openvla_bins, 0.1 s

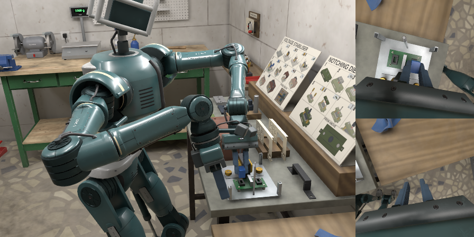R 108 171 808, 32 93 17, -1 18 -98, 27. L 210 171 1125, 7 100 5, -100 7 -6, 20. Base. Camera 1524, -4 -92 -38

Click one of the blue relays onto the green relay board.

128 128 128 128 128 128 63 128 129 128 128 128 128 25 128 128 128
